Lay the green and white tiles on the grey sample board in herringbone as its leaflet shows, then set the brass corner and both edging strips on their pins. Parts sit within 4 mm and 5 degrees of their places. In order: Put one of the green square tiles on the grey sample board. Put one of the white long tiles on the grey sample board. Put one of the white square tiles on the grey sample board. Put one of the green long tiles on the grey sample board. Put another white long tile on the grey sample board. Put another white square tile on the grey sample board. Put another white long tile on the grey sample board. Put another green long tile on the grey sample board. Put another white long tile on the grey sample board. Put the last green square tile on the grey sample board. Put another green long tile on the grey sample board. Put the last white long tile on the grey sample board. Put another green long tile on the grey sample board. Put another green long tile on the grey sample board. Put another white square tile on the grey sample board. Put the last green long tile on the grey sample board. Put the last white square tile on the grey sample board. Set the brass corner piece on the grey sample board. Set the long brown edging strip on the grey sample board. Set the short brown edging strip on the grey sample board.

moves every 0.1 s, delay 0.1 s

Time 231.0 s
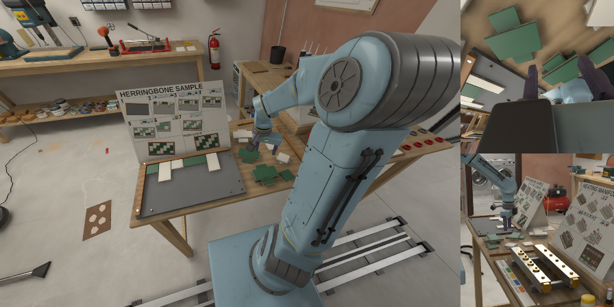C548 R529618361500600500595500469058e544522294 E485547

R546512509500512499500
R531514506500507499500
R516514503
R506509501500501500500
hold
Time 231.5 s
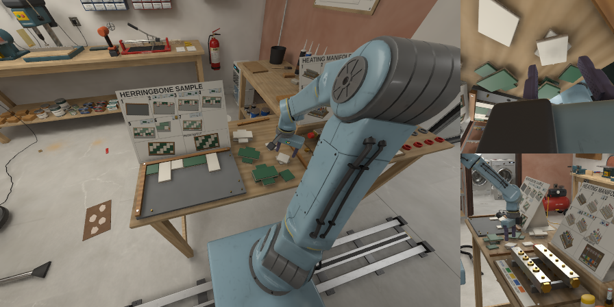C548 R554625365500600500586500449058e551524299 E485547

hold
hold
hold
hold
R499506500
R499512500
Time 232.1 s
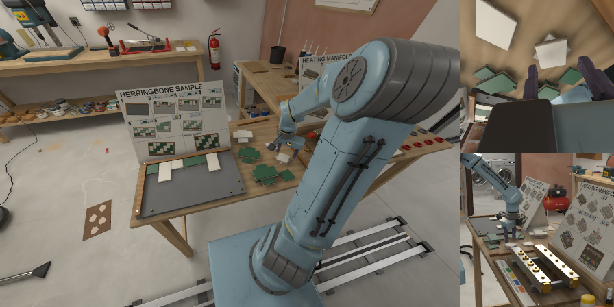C548 R554625365500600500586500449058e552524300 E485547

R500513500
R500510500
R499507500
R500505500
R500503500
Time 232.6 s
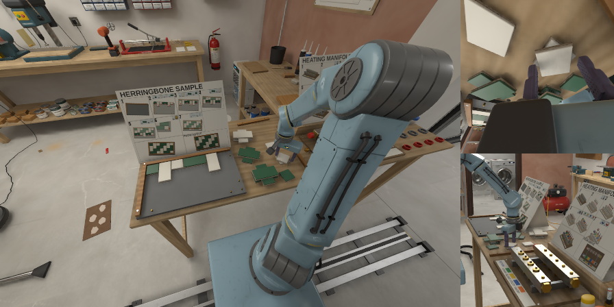C548 R554631365500600500586500449058e553526303 E485547

hold
hold
R500500500500500499483
hold
hold
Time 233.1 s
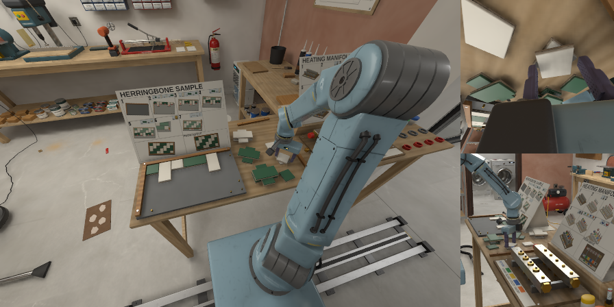C548 R554632365500600500586500448058e553526304 E485547

hold
hold
hold
hold
R500500500500500500490
hold
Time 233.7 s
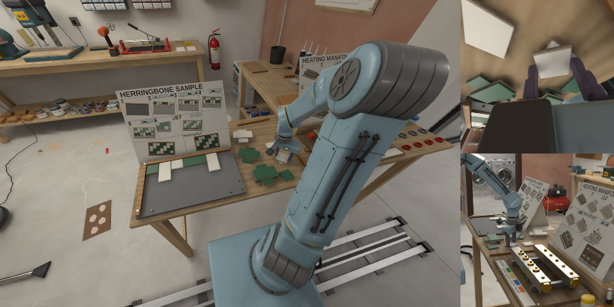C548 R554632365501600500586500449048e553526304 E485547

hold
hold
hold
R497490500
R492480501
R478474501500504501500
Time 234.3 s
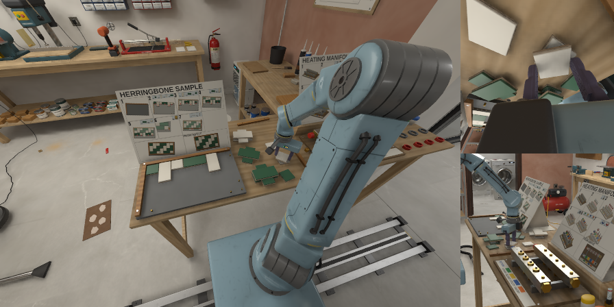C548 R553629365501600500586500448048e552525303 E485547

R463475503501510502500
R449479504502517503500
R441485504503522504500
R439491504504525504500
R440495505504527504500
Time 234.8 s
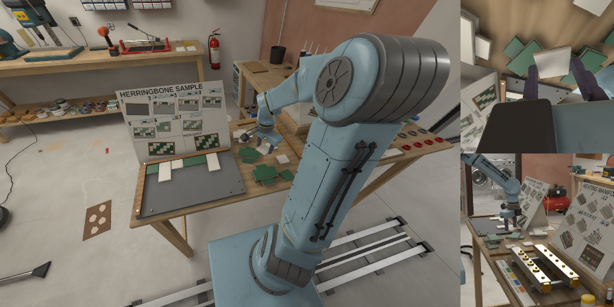C548 R528618367497600504568505426048e543523297 E485547

R441499505504526503500
R442502505504524503500
R446508504504520502500e486506516
R454514504503515501500
R469517503502509501500
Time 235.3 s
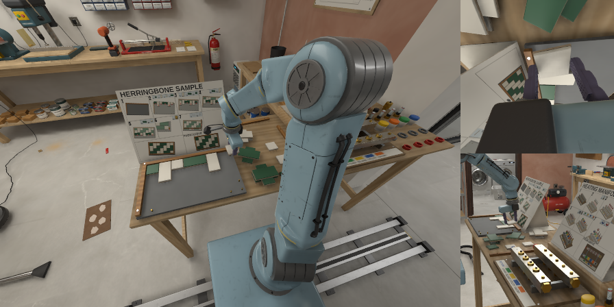C548 R498619369497599512530513405048e534524302 E485547

R484517501
R495512500
hold
R500500500500500500500
hold
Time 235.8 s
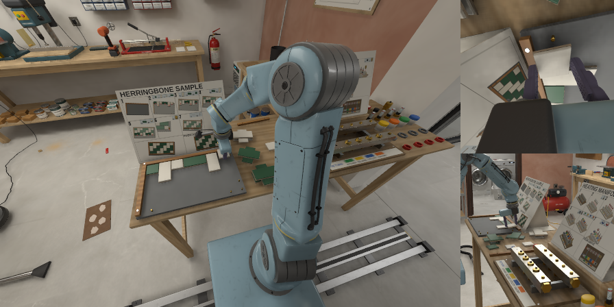C548 R491625370497599514525514404048e530526308 E485547

hold
R500500500
R499500500501500499500
R499502501
R500504500
R500506500
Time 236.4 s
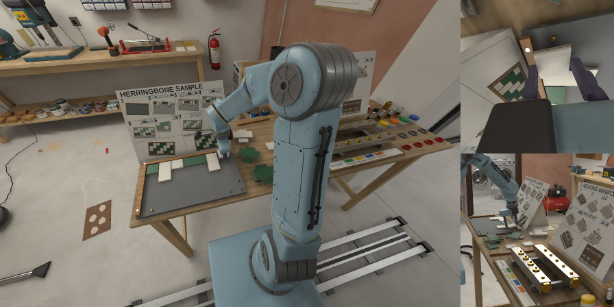C548 R491626370497599515525515404048e530526308 E485547

R500506500
R499505500
R497503500
R497502501
R499502501
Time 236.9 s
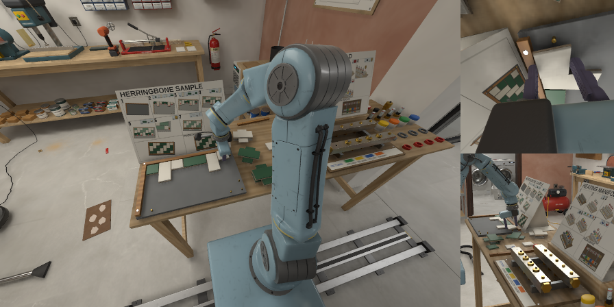C548 R490628370497599515525515404048e529527310 E485547

hold
hold
R500500500500500500510
R500500500500500500508
hold
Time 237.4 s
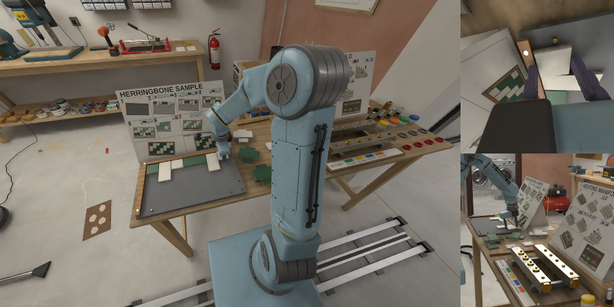C548 R490629370497599515525515404053e529527310 E485547

hold
hold
hold
R502491502
R505482504500498500500
R509481506499489500500
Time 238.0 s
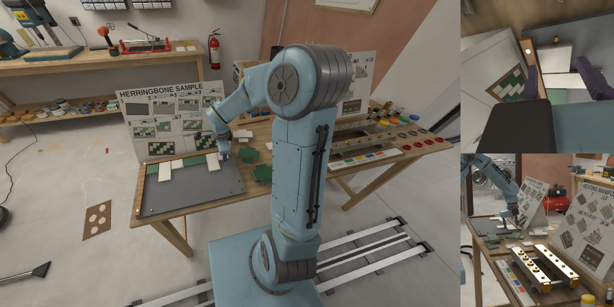C548 R490626371497599515525515404056e529527310 E485547

R511485509499479499503
R512489510498473499500
R511493509498469499500
R511497509498468499500
R510498508499467499500e516505510
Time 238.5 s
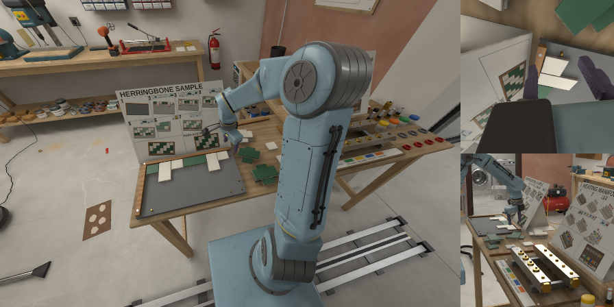C548 R496619375493599510564512425059e535527309 E485547

R510498507499467499500e516505511
R510499507499468498500e514505511
R509500507499468498500
R509500507499468498500
R509500506499468498500
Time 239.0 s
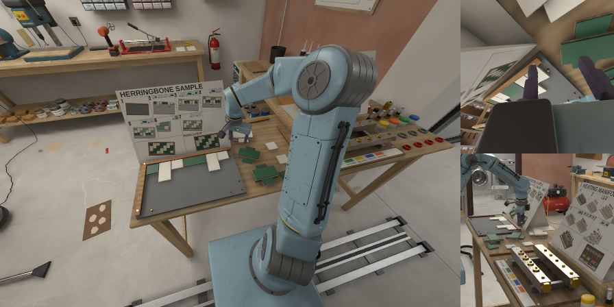C548 R502619379491600503596509475059e543530315 E485547

R509500506500467498500
R509501506500467498500
R509500507500467498500
R509501507500468499500e513508511
R509501507500468499500e513508510
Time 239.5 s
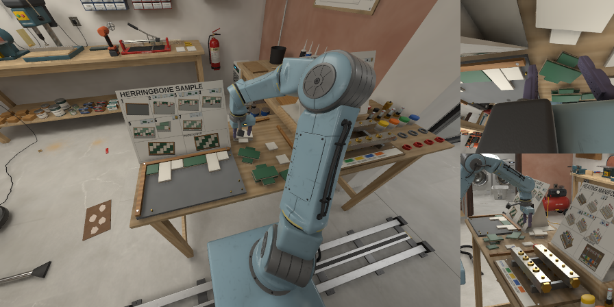C548 R507619383494600498593506536059e549533320 E485547

R510501507500468498500e511508509
R509501507501468498500
R511501508501468499500
R511502508501468499500
R511503508501468499500
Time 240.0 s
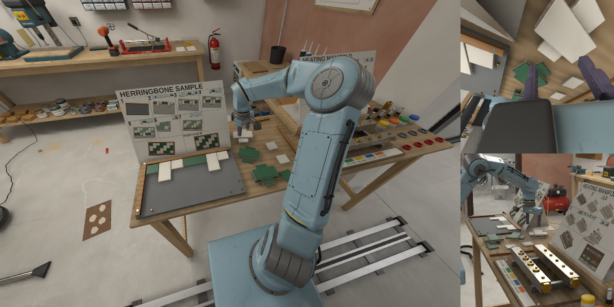C548 R512619387498600497555503583059e555537325 E485547

R511502509501468499500
R512503510501470499500e514509507
R512505510501473500500
R510507508501481500500
R507508506501489500500
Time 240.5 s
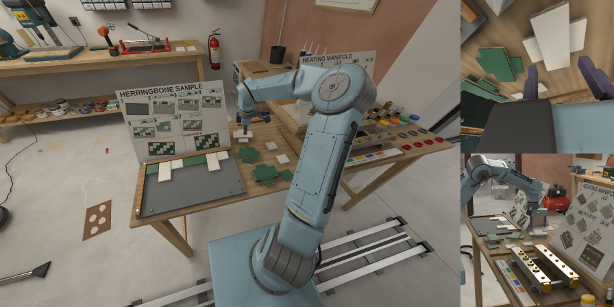C548 R519621392500600499503501600059e561541329 E485547

R503505503
R502502501500499500500
hold
hold
R500506500
R500511499
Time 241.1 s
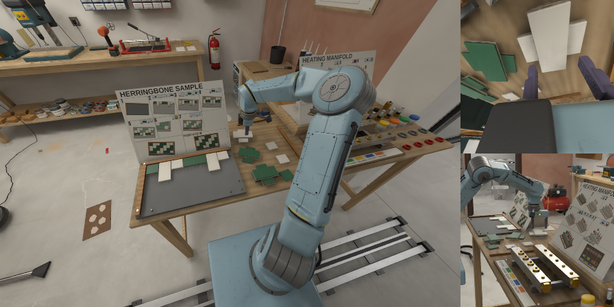C548 R520623393500600500497500600059e563543330 E485547

R500513499
R500510500
R500507501
R500505500
hold
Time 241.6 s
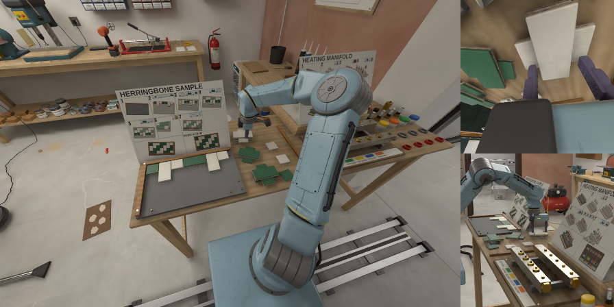C548 R520628393500600500497500600059e564544332 E485547

hold
R500500500500500500482
hold
hold
hold
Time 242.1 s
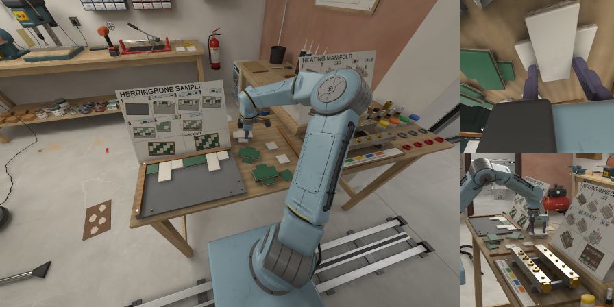C548 R520629393500600500497500600049e564545332 E485547

hold
hold
R500500500500500500490
hold
hold
hold
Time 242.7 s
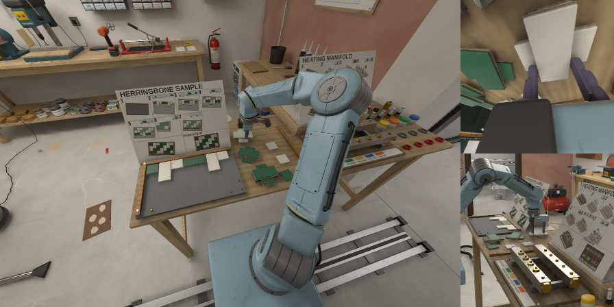C548 R520629393500600500497500600048e564545332 E485547

hold
R500490499
R500480497
R502472488500502500500
R504471479500505500500
R502480469500507500500e501480470
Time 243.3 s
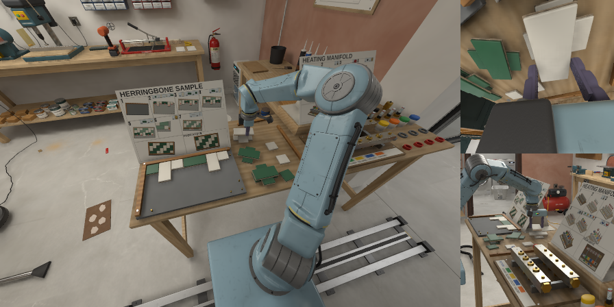C548 R521620389500600500499500600048e563541327 E485547

R495492463499509500500e498482472
R479499461498513501500
R463499461498515501500
R453499464498517500500
R450499468498519500500
